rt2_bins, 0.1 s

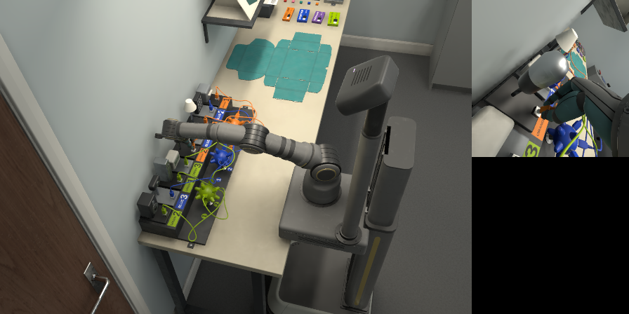R 580 -75 122, -6 3 -100, -12 -99 -2, 1, tips 8 29 105, 14 48 106, 6 38 53. Base. Camera -10 1020 1491, 23 -60 -77, -96 -28 -7

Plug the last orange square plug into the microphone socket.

0 128 128 128 128 126 124 255 128 128 128 128 128 128 128 128 128 128 128 128
